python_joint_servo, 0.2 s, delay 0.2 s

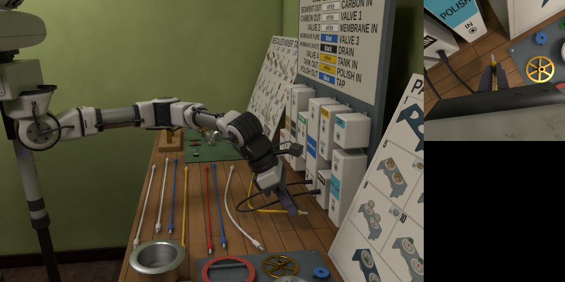R joints -26 89 86 89 -67 -72 -48, 881 -209 81, 48 -15 -86, -30 -96 1, 11. Torso joints 639. Base. Camera 659 -950 505, 5 95 -31, 100 -6 -4
arm.servo_j([-0.461, 1.546, 1.509, 1.558, -1.163, -1.264, -0.844])
arm.gripper.move(0.011)
torso.move(0.639)
base.move(0.000, 0.000, 0.000)

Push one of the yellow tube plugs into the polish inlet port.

arm.servo_j([-0.341, 1.572, 1.533, 1.387, -1.099, -1.352, -1.107])
arm.gripper.move(0.000)
